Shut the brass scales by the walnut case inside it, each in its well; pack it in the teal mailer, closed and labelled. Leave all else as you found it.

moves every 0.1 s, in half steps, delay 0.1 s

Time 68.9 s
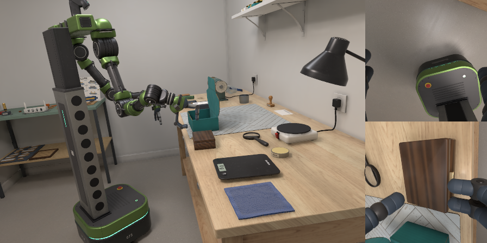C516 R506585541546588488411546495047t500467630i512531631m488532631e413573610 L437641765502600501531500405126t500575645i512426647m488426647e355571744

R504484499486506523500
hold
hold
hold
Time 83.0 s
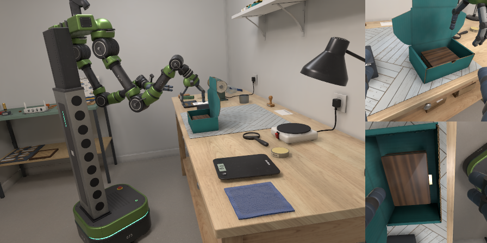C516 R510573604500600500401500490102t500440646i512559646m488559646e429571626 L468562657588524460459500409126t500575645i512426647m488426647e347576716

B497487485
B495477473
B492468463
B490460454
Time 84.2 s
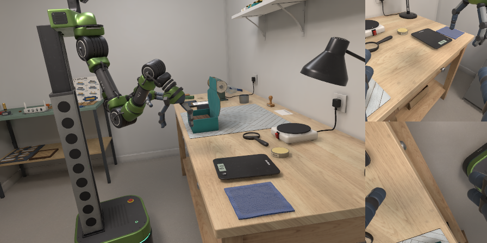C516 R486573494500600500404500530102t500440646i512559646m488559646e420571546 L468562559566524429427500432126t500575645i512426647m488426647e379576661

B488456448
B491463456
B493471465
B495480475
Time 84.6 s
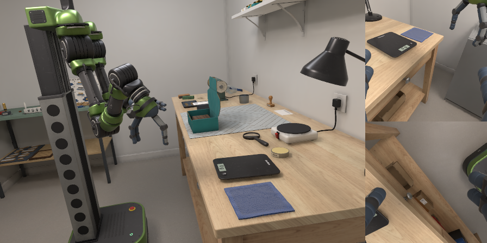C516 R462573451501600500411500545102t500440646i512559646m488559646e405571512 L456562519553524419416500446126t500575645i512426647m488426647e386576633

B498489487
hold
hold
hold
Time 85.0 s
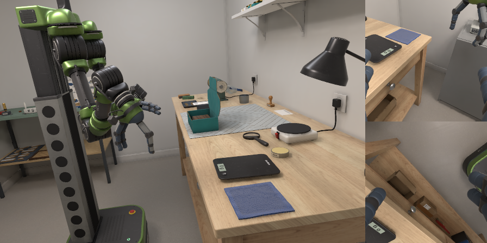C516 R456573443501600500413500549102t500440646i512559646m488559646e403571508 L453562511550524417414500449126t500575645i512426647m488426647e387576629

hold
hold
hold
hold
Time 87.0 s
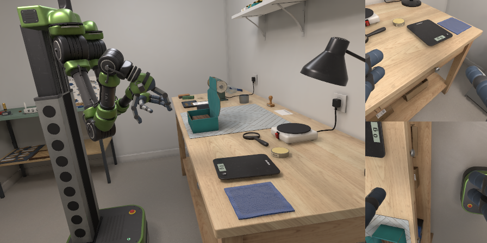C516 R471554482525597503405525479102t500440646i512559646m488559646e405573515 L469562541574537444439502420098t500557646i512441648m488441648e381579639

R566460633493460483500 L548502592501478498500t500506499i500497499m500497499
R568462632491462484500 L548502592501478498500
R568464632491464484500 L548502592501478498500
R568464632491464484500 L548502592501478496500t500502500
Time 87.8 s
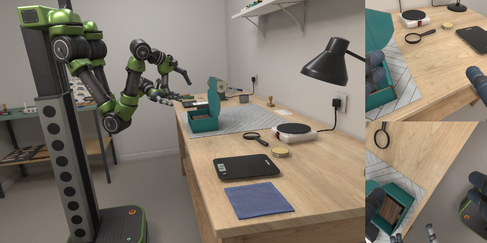C516 R496541528539592507431535437102t500440646i512559646m488559646e421570528 L487564573588534466462505407100t500559646i512442647m488442647e377581647

R573472631487466483500 L546502593500478492500
R573472631486464481500 L548502592499478490500
R575474630484464480500 L548504592499478490500
R575476628482462480500 L548504592499478488500
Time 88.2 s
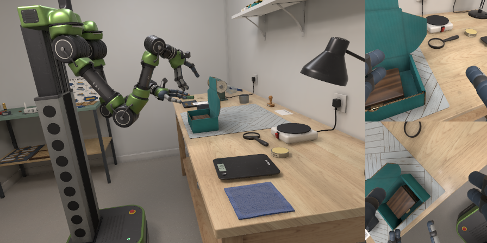C516 R510536551547588509449534421102t500440646i512559646m488559646e430566538 L496564589593530477474506404100t500559646i512442647m488442647e376581649

R577480628481462478500 L547504590497476488500
R578482625479460477500 L547502590496476485500
R582486624474456474500 L547504590495474483500
R585494621467450472500 L547504590495472476500
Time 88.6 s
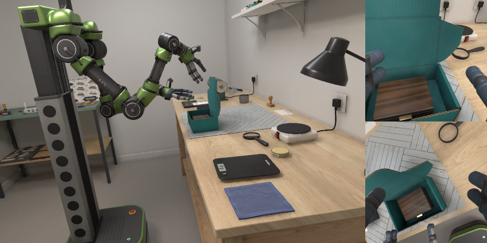C516 R524532574555583510474529408102t500440646i512559646m488559646e437561548 L505565606597523490488506401100t500559646i512442647m488442647e375581651

R587504612463446467500 L545506585494468473500
R573514585464450469500 L535504565494470471500
R550518552469458472500 L522502541494474473500
R527512521479474483500 L508500521496484480500
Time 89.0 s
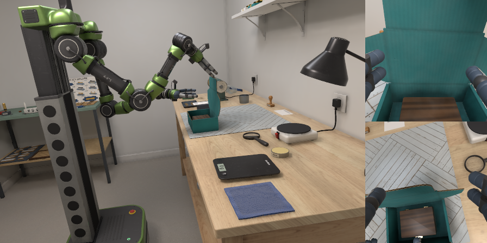C516 R541533595566574512510507401102t500440646i512559646m488559646e444553558 L514566622599506508508502400100t500559646i512442647m488442647e374581652

hold
R501498498497496497500
R498500499
hold
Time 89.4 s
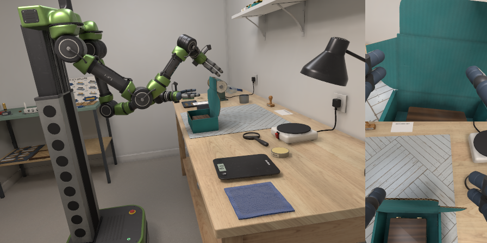C516 R543534596569571513519500402102t500440646i512559646m488559646e445552558 L515566624599500513513500401100t500559646i512442647m488442647e374581652

hold
hold
R497498497 L499498498
L499498496
R497500497
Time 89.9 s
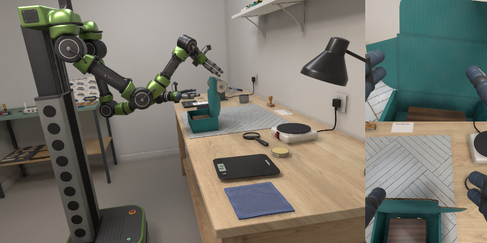C516 R543534596569571513519500402102t500440646i512559646m488559646e445553558 L515566624599500513513500401100t500559646i512442647m488442647e374581652

hold
hold
hold
R518532503 L526498503
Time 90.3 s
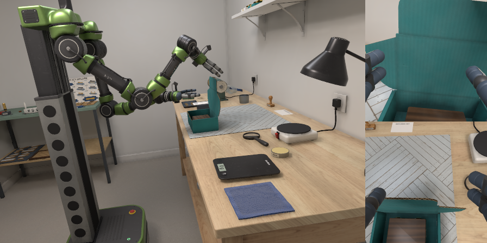C516 R543534596569571513519500402102t500440646i512559646m488559646e445553558 L515566623599500513513500401100t500559646i512442647m488442647e374581652

R535562506 L552498506
R539576505 L566498506
R526562503 L560500506
R498536501 L540500503
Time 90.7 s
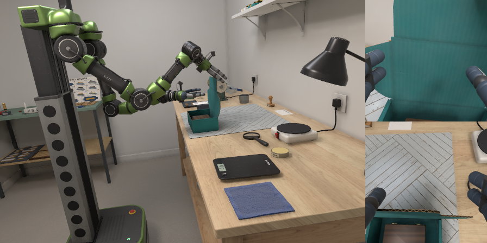C516 R549544597569571513519500402102t500440646i512559646m488559646e444554558 L523566624599500513513500401100t500559646i512442647m488442647e381581651

R473512500 L520498503
R449500496
R434498494t500501500 L498496501
R434500494
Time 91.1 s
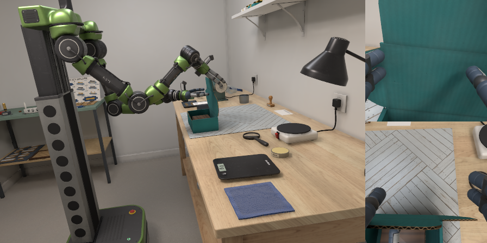C516 R542547596570571513519500402102t500440646i512559646m488559646e438559557 L527566624599500513513500401100t500559646i512442647m488442647e386580650

R438500495
R446502495
R453504495
R457508496
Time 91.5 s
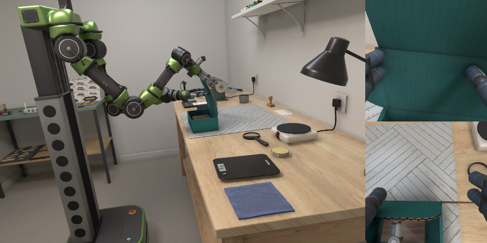C516 R533548595570571513518500402100t500441646i512559646m488559646e432563556 L527566624599500513513500401100t500559645i512442647m488442647e385580650

R460510497
R462514497t500499499
R464516498 Lt500499500
R468520499t500498499
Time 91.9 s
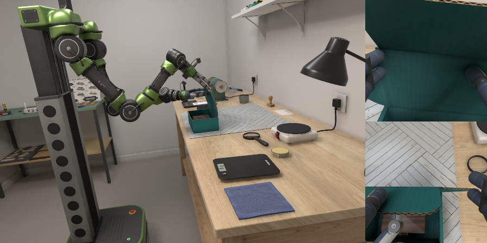C516 R528550595570571513518500402100t500442645i512559646m488559646e429566556 L527566624599500512512500401101t500560645i512442647m488442647e385580650

R472522498t500498500
R477524498 L502500501
R481528499t500498500 L504502501
R485530500t500498500 L507512502
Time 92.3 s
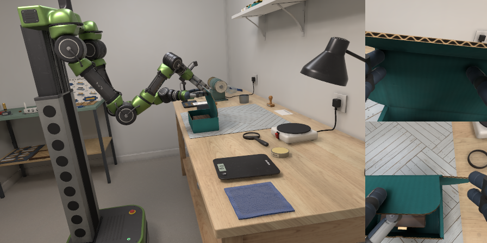C516 R524553594570570513518500402101t500441645i512559646m488559646e424569555 L527566624599500512512500401101t500560645i512442647m488442647e385580650

R490532501 L509522502t500498501
R494532500 L511532503
R496534501 L511536503
R501536502 L511538503
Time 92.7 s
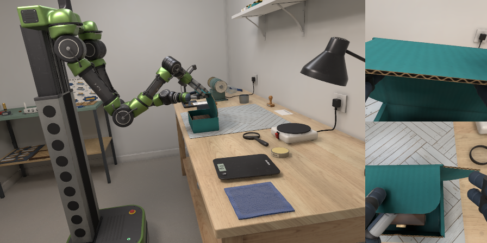C516 R522558594570570513518501402102t500440645i512559646m488559646e420571554 L528570624599500512512500401100t500559645i512442647m488442647e386580650

R505534503 L511538503
R509530502 L509538504
R513528502 L507536502
R520526503 L501530502
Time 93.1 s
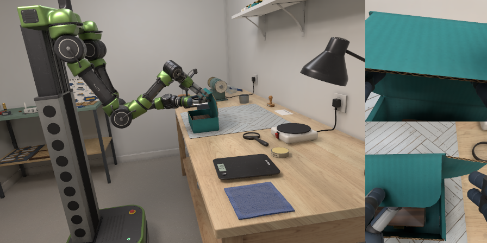C516 R523563594570571514519501402103t500439645i512559646m488559646e418572553 L530576625599500513513500401100t500559646i512442647m488442647e387579650

R523524502t500501500 L492524500
R521518502 L470514496t500501500
R518512503t500502500 L446506495
R506498500 L431498493
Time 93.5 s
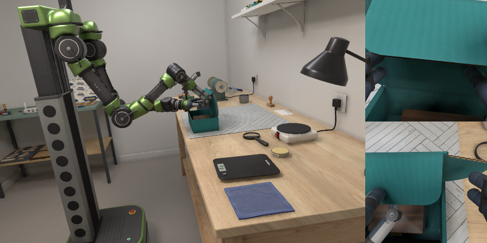C516 R527567595569571514519501402103t500439645i512559646m488559646e419572553 L526581624599500513513500401099t500559646i512442647m488442647e383580650

R494484500 L425494493
R483468499t500502501 L425486493
R479454498 L427480492
R487442498 L431468493
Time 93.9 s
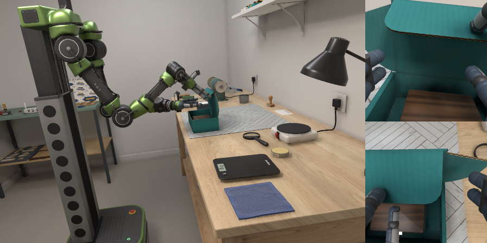C516 R525563595569571514519500402102t500440645i512559646m488559646e420571554 L513579623599500513513500401100t500559646i512442647m488442647e371582652

R496434499t500502500 L433462492
R504438501t500502500 L444462493
R507448502 L457468496
R504468501t500499500 L474478497
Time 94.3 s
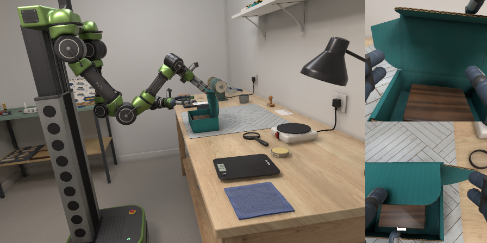C516 R525552595569571513519500402100t500442646i512559646m488559646e425568555 L503573622599500513513500401100t500559646i512442647m488442647e363582654

hold
R500494500
hold
hold
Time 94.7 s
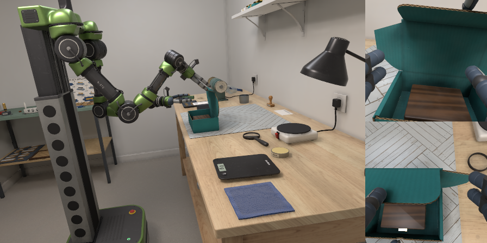C516 R526550595569571513519500402101t500441646i512559646m488559646e427567555 L502572622599500513513500401100t500559646i512442647m488442647e361582655

R477492486t500504500i500494501m500494501 L491500513t500497500i500504500m500504500
R454484470501500498500t500512500i500487501m500487501 L486500531501504502500t500490500i500512500m500512500
R424480445505492490500i500487500m500487500 L486502554500512506500t500490500i500512500m500512500
R406486427511484482500t500511500i500489500m500489500 L491502569500522508500t500490499i500512500m500512500
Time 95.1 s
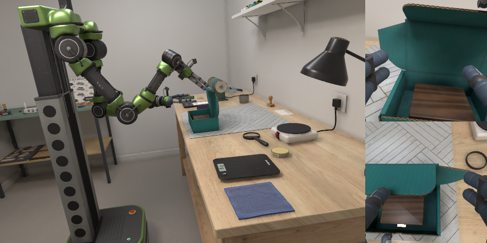C516 R520548590571569515520500402081t500450646i512548647m488549647e423570553 L501572626599502511511500401083t500551646i512451647m488451647e359581655

R400504414519476472500t500512500i500489500m500489500 L504504578500528508500t500490499i500511500m500511500
R407526410522470462500t500507500i500495500m500495500 L517504580500532506500t500490500i500505500m500505500
R441560417524468453500t500502500 L531506578499532504500t500495500i500505500m500505500
R479586429526468447500t500504500i500497500m500497500 L540506574499530502500t500497500
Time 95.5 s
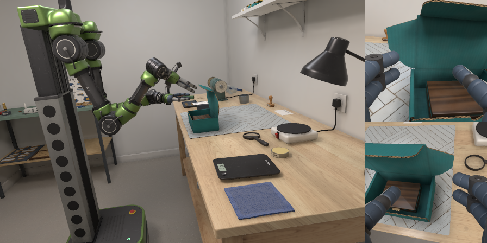C516 R505550578578554532534505406064t500459646i512540647m488541647e407577545 L502573638600506495495500400064t500541645i512460647m488460647e361582653

R530600454526472445500t500514498i500489499m500489499 L547508570498530501500t500491499i500508499m500508499
R566600477522476448500t500504500i500497500m500497500 L554510565499530498500t500496500i500502500m500502500
R595590497518482453500t500497500i500501500 L563510559499534496500t500501500i500499500m500499500
R607574511515486458500 L568508549498534494500
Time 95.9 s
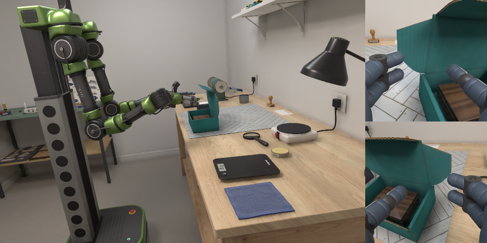C516 R513568571583518553553504415053t500465645i512535647m488536647e394580541 L512575651596505473473500404055t500536645i512464646m488464646e381580658

R609548518510492470500 L579502535498526494500
R606526521507496481500t500499500 L586496523498518494500
R592510521503498489500 L581494508499512496500
R577504521502498493500 L567494495499508498500
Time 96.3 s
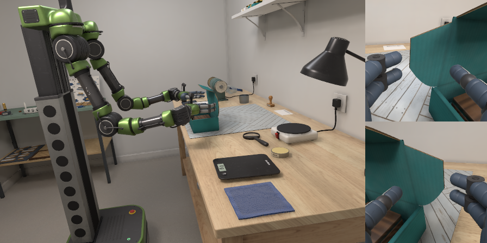C516 R533574574582503557557501418058t500461645i512537647m488537647e411576539 L527575656592501460460500408059t500539645i512462646m488463646e401574666

R553502524501502496500 L546496480499502498500
R534500530501504498500 L530498468
R513500538499508498500 L518498461500494500500
R503498539499512498500 L510498462500490500500
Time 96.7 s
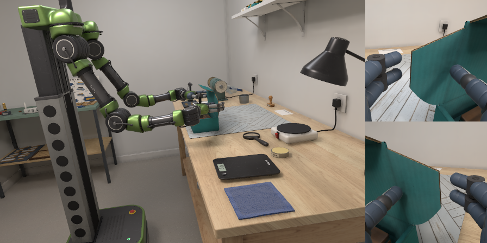C516 R541575578583500556556501417058t500461645i512537647m488537647e417573540 L534575652591500459459500409059t500539645i512462646m488462646e407571666

R492500531500524500500 L500500473500476500500
R489500518500536500500 L493502483500462500500
R482500509500546500500 L485500490500452500500
R480498504499550498500 L481498491500450500500
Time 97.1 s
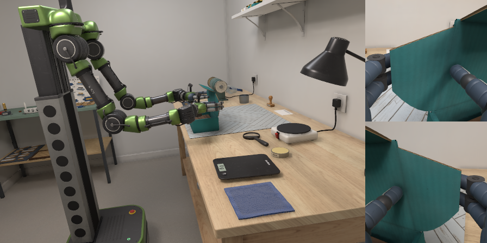C516 R540575583592501539539500408058t500461645i512537647m488537647e409577544 L535575648598501478478500402059t500539645i512462646m488462646e399576660

R478500504499550498500 L480498489500450500500
R479500506500548500500 L482500489500452500500
R478500511500542500500 L481500485500458500500m500501500
R475500514500534500500 L478500481499466498500i500501500
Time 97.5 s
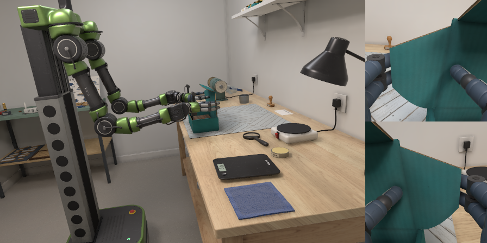C516 R537575583599501514514500401059t500461645i512538647m488538647e400579546 L532575647600501503503500400060t500539645i512462646m488462647e391578656

R468500520501522498500i500499500 L472500477499478498500t500500501
R462500526501508498500 L468500470
R458500533500494500500 L464500461500506500500m500503500
R456498536500482500500i500497500m500497500 L464500456500518500500i500502500
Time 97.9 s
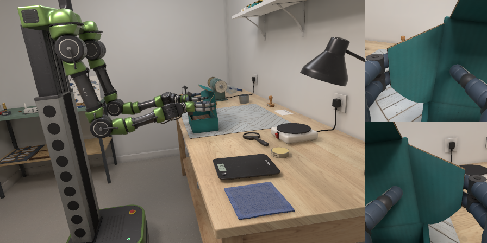C516 R531576587600500503503500400061t500462645i512539647m488540647e392581547 L527576642599500515515500401061t500539646i512461647m488460647e382580653

R460500535500470500500m500496500 L467500459500532500500i500503500m500504500
R463498530500460500500i500497500 L469498463500540500500
R467500528500454500500i500497499m500496499 L472498467500548500500t500500499m500504500
R469500528500450500500i500496499m500496499 L474498468500550500500i500503500
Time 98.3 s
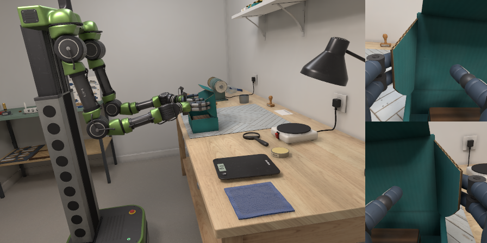C516 R525576593598500520520500402060t500462645i512539647m488539647e390581546 L522576635600501497497500400060t500539646i512462647m488462647e380581654

R477498528500450500500i500496500m500496499 L481498470499550498500
R483498526500452500500 L486496473499548498500
R490496524500456500500m500497500 L495496474500544500500
R493498521500462500500 L498496478500538500500
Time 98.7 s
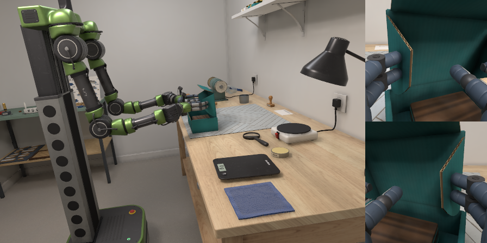C516 R521576598586500551551500414058t500462645i512538647m488537646e396580546 L519576629594500465465499406059t500539645i512462647m488462647e387579656

R496498514500472500500 L500498485500526500500
R497498503500484500500 L497498497500516500500
R498498486500496500500m500499500 L496500514500504500500i500501500
R499498469500504500500 L492498529500496500500
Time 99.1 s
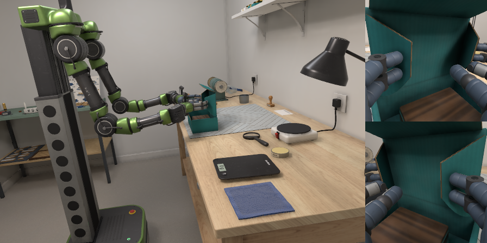C516 R521576600579500561561500421057t500462645i512536647m488536646e400579546 L519576627589500454454499411058t500539645i512463647m488463647e391578657

R497498453500508500500i500499500 L488498545500492500500i500499500
R493500442500510500500m500500501 L481498556500490500500
R482500432500510500500m500501501 L471500565500490500500
R476500430500508500500i500501500m500502500 L463502565500492500500
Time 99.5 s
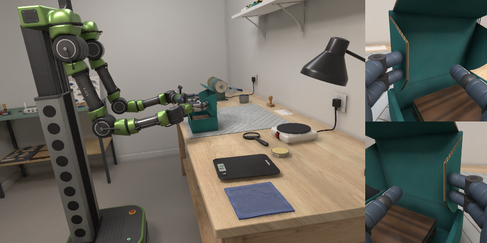C516 R520576592582500557557500418057t500462645i512536647m488536647e398580544 L516576636591500458458499409058t500539645i512463647m488464647e389579658

R479498448 L470500546m500499500
Ri500502500 L482500524m500498500
R496498493
hold
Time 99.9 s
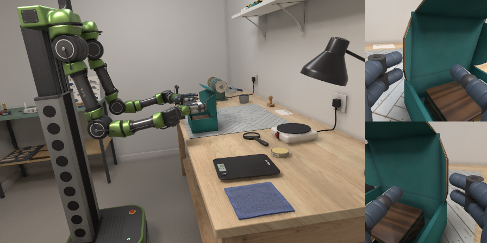C516 R517576583584500555555500416058t500462645i512537647m488538647e394580543 L512576643592500460460499408058t500539645i512463647m488463647e385580659

R498500501
R498496499 L498494501
R497474490501502502500 L496472509499500502500
R501450481502502508500 L497450518496500507500
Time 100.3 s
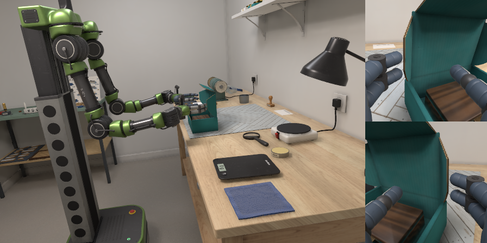C516 R517576583584500555555500416059t500462645i512537647m488538647e394580543 L512576643592501461461499408059t500539645i512463647m488463647e385580659

R507426473513500530500 L501426527484498525500
R514414469521500552500 L508414533472498546500
R522410469528504567500 L517412537462496561500
R529418471528508573500 L523418535459494568500
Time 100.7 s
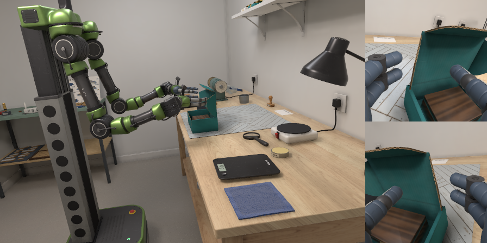C516 R520562578582516555551523417059t500462645i512537647m488538647e400579541 L514562649590516460464478409059t500539645i512463647m488463647e390578661

R534430473528512575500 L528430533460488570500
R538442474528516575500 L532442532460484570500
R539456478526520574500 L536456529461480567500
R542470479523524572500 L539470526463476567500
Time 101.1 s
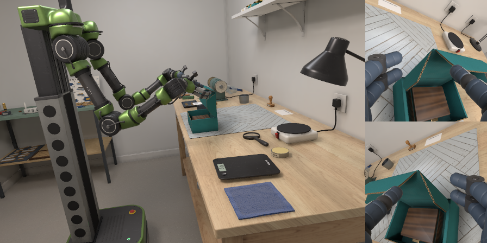C516 R526552573573543553526554420059t500462645i512537647m488538647e413575539 L520552655581543460488446417059t500539645i512463647m488463647e402574666

R541488484521528573500 L538488522466472568500
R540502488519532574500 L539504518468468568500
R538518493517534572500 L535520513470466569500
R533532499514538569500 L532532509473462566500
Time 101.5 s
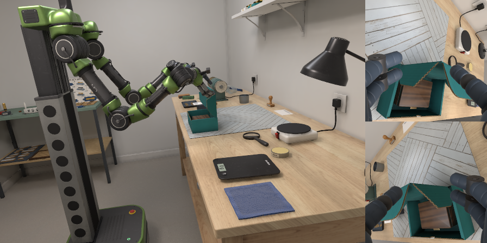C516 R533551571559564549490566425059t500462645i512537647m488538646e422571539 L526552658567564462523434428059t500539645i512463647m488463647e411569668

R528548502511542568500 L526546503478460567500
R521556507508542564500 L522556498481458564500
R512552507505536555500 L513552494486464552500
R504542507502528541500 L506542492492472538500
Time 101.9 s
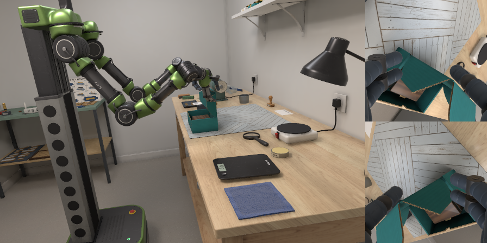C516 R538562571538583541443555439059t500462645i512537647m488538646e430566541 L531562659544583466567445450059t500539645i512463647m488463647e419564667

R499524504500516523500 L501522496496482522500
R497510503498508509500 L499510496
hold
hold
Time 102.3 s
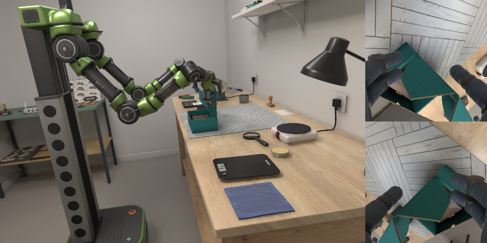C516 R538565572532587538434549443059t500462645i512537647m488538646e432565542 L531565658538587468575451456059t500539645i512463647m488463647e421563666

R498498501500500500500
R499498504 L499498496
R500502521499500504500 L502502479499502504500
R500506542500500508500 L507506458500502508500
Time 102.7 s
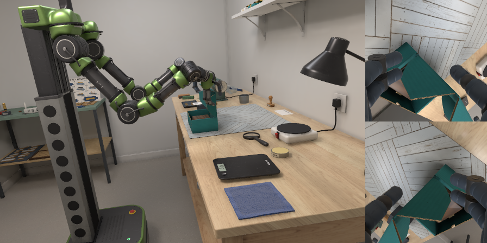C516 R538565573531587538433549443059t500462645i512537647m488538646e432565543 L531565657537587468576451456059t500539645i512463647m488463647e421563666

R495508556499500511500 L507508446499502511500
R491506557498500509500 L505506444500500508500
R484502553499500504500 L498502449
R478502546501500498500 L488500451499500498500
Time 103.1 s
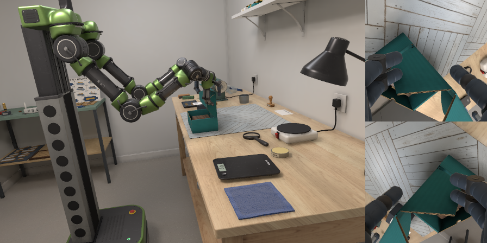C516 R537567583526589537431544443059t500462645i512537647m488538646e433564547 L532567648532589467578455456059t500539645i512463647m488463647e423562662

R471502537502500491500 L477502457499500490500
R467502530501500483500 L473502464501500483500
R466504520502500477500 L468506476502500477500
R466506512502500472500m500499500 L468506482502500472500
